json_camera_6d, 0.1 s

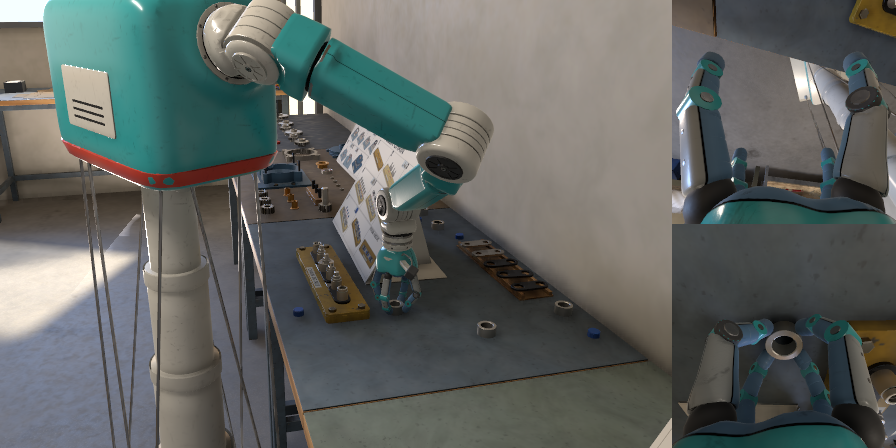R 120 162 1257, 0 94 33, -85 -17 50, 33, tips 0 -23 123, 24 0 123, 0 23 123, -23 0 124. L -232 -156 1543, 0 94 33, 95 10 -28, 126, tips 0 73 123, 73 0 123, 0 -73 123, -73 0 123. Base. Camera 597, -1 -94 -34
{"right": {"position": [0.120, 0.162, 1.257], "rotation": [-0.526, 0.283, -0.802, -0.850, -0.173, 0.497], "gripper": 0.033, "thumb": [0.000, -0.023, 0.123], "index": [0.024, 0.000, 0.123], "middle": [0.000, 0.023, 0.123], "ring": [-0.023, 0.000, 0.124]}, "left": {"position": [-0.232, -0.156, 1.543], "rotation": [0.301, -0.317, 0.899, 0.954, 0.102, -0.284], "gripper": 0.126, "thumb": [0.000, 0.073, 0.123], "index": [0.073, 0.000, 0.123], "middle": [0.000, -0.073, 0.123], "ring": [-0.073, 0.000, 0.123]}, "base": [0.000, 0.000, 0.000]}

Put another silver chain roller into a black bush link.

{"right": {"position": [0.120, 0.162, 1.257], "rotation": [-0.526, 0.283, -0.802, -0.850, -0.173, 0.497], "gripper": 0.017, "thumb": [0.000, -0.017, 0.121], "index": [0.014, 0.000, 0.119], "middle": [0.000, 0.013, 0.120], "ring": [-0.014, 0.000, 0.120]}, "left": {"position": [-0.232, -0.156, 1.543], "rotation": [0.301, -0.318, 0.899, 0.954, 0.102, -0.284], "gripper": 0.126, "thumb": [0.000, 0.073, 0.123], "index": [0.073, 0.000, 0.123], "middle": [0.000, -0.073, 0.123], "ring": [-0.073, 0.000, 0.123]}, "base": [0.000, 0.000, 0.000]}
